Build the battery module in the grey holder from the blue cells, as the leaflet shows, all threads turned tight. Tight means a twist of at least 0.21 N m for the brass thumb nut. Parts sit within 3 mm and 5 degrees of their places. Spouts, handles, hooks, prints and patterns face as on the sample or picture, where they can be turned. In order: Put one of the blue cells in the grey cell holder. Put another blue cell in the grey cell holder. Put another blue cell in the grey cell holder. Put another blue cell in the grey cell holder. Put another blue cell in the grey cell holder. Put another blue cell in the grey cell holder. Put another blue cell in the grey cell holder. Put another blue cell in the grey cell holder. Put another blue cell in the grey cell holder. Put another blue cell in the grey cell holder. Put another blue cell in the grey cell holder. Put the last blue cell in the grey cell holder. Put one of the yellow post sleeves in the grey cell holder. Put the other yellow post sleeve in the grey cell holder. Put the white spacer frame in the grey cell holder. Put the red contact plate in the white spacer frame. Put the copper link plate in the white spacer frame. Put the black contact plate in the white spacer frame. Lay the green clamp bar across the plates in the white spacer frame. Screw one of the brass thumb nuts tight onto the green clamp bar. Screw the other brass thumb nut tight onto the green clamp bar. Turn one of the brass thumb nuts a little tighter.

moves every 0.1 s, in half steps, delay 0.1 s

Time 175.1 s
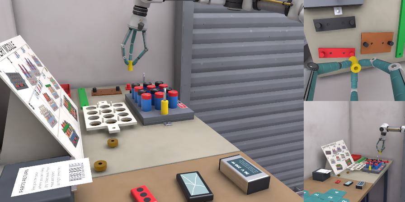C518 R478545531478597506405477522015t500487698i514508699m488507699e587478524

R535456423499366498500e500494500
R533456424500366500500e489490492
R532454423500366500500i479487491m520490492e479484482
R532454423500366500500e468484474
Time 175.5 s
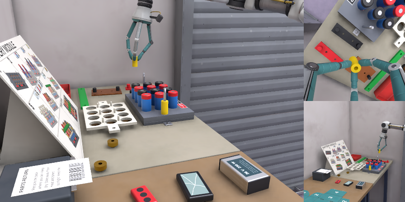C518 R483538518481597489417478449015t500487698i514508699m488507699e590477527

R531458421499366498500e458484463
R528466424499370498500e454490459
R527476430500382500500e456492462
R521490444500408500500
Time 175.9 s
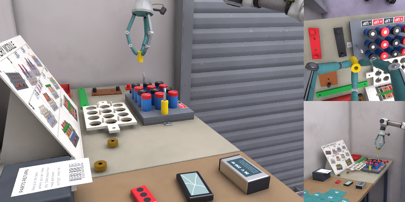C518 R489531505494597478476478406015t500488698i514508699m489507699e585475522

R516502462500440500500
R510506481500468500500
hold
hold
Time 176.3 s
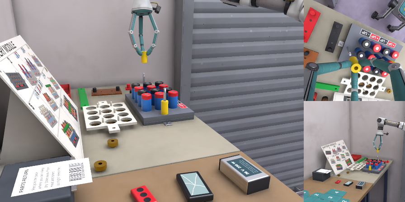C518 R492531497504597478518478404015t500488698i514508699m489507699e582474519

hold
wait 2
Rt500513496i478489491m519490492
R499498498
hold
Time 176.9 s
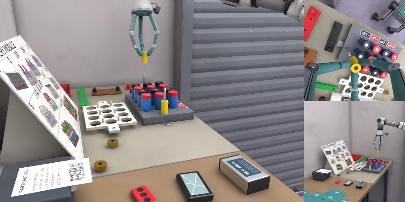C518 R493531497504597478519478404015t500488698i514508699m489507699e581474519

R499498498
hold
Ri478488490
hold
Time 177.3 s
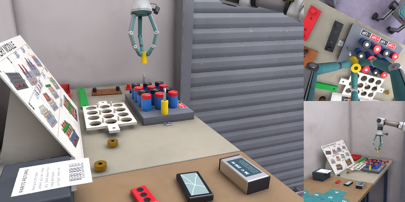C518 R492531497504597478519478404015t500487698i514508699m489507699e581474518

hold
R504504498502500499500
R503512496504500500500
R501526497
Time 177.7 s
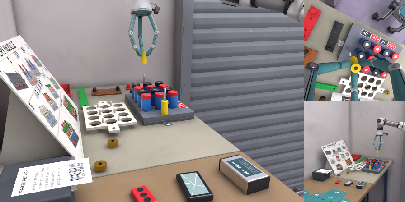C518 R492531497504597478519478404015t500487699i513508699m488507699e581474518

R501536497504500500500
R501536497
R503528496
R503526496
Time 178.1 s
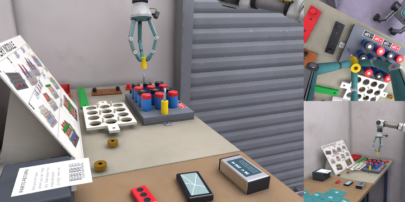C518 R492537497504598480519480404015t500487699i513508699m488507699e581476519

R504528498
R504534498e496510500
R504540498
R504548498
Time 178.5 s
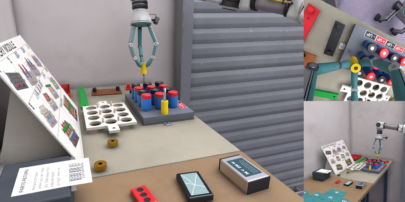C518 R492542497504598481519480404015t500487699i513508699m488507699e581478519

R504554498
R504558498
R502556499
R504546498
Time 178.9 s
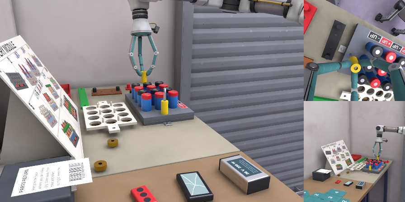C518 R492551497504598481519480404015t500487699i513508699m488507699e581481520

R503538496
R503530496
R503524496
R504516498
